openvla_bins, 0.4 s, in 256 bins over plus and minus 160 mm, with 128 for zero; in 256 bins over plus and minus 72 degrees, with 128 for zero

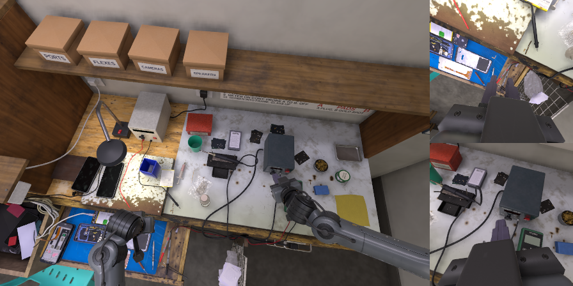R 243 140 820, -9 -29 95, 95 -32 -1, 0. L -250 312 762, 0 41 91, 99 -9 4, 22. Base. Head -6 66. Camera 1748, 0 -41 -91

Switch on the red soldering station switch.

177 135 135 125 130 162 0 128 128 128 128 128 128 61 128 128 128 128 128
